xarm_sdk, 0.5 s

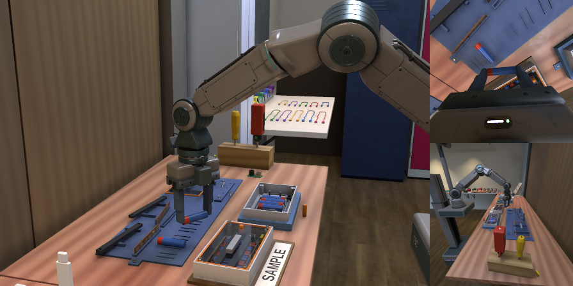R 648 -2 78, 0 0 -100, -63 -78 0, 64. Base. Camera 399 915 470, 21 -95 -24, -98 -21 0
arm.set_servo_cartesian([648.3, -1.6, 77.7, 179.8, -0.1, -38.7])
arm.set_gripper_position(494)
base.move(0.0, 0.0, 0.0)

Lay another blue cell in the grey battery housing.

arm.set_servo_cartesian([602.7, -62.4, 79.1, 179.9, 0.2, 0.6])
arm.set_gripper_position(416)
